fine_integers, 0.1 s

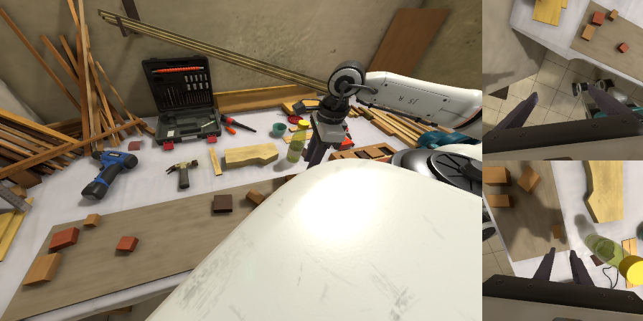R 208 -474 80, -1 -1 -100, 59 -81 0, 37. L 330 330 226, 1 0 -100, 0 -100 0, 128. Base. Camera 125 -59 459, 48 -51 -71, -73 -68 0
20815,-47443,8024,29826,9687,-138,3690,33037,32998,22598,31391,-31,86,12800,0,0,0

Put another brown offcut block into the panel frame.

22470,-44251,7924,28620,12888,-4,3690,33009,32999,22548,31390,-32,74,12800,-2,6,-2
